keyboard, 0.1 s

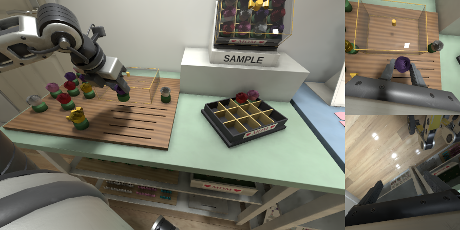R 401 251 -122, 0 100 0, -85 0 53, 110. L -168 238 390, 16 87 47, 95 0 -32, 39. Base. Head 32 42. Camera 345, 0 68 74, 100 0 0

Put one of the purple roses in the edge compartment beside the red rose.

L> d22 r2 s4 x10
